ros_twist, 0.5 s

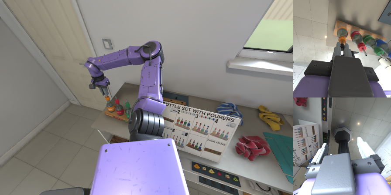R 483 -73 433, 0 0 -100, 0 -100 0, 94. L -188 604 231, 0 0 -100, 94 -33 0, 13. Base. Head 85 46. Camera 57 80 703, 6 70 -72, 100 -9 0

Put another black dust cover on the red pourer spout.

right_twist: {linear: {x: 0.000, y: 0.000, z: 0.000}, angular: {x: 0.00, y: 0.00, z: 0.00}}
right_gripper: {position: 0.094}
left_twist: {linear: {x: 0.001, y: -0.001, z: 0.024}, angular: {x: 0.00, y: 0.00, z: 0.00}}
left_gripper: {position: 0.030}
cmd_vel: {linear: {x: 0.000, y: 0.000}, angular: {z: 0.000}}
head: {pan: 0.00, tilt: 0.00}
